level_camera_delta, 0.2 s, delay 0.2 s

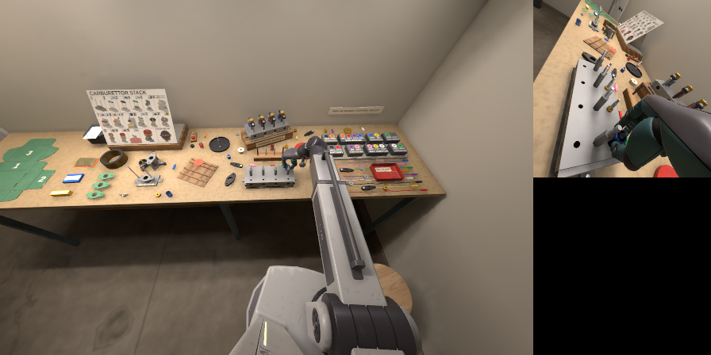R 114 748 601, -1 100 -1, -83 0 56, 16, tips 15 32 122, 24 62 123, 5 63 122, -8 28 65, -17 31 56. Base. Camera 1678, 0 82 58, 100 0 0

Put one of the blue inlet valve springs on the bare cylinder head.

R500500500500500500501t500499500i500501500m500501500l500500501
